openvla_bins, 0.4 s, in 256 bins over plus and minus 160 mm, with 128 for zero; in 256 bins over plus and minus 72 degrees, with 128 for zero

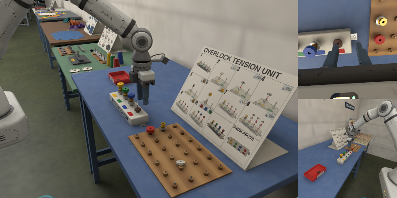R -23 0 894, 1 90 44, 44 39 -81, 37. Camera 497, -1 -90 -44

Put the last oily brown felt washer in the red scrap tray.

113 134 147 128 128 128 87
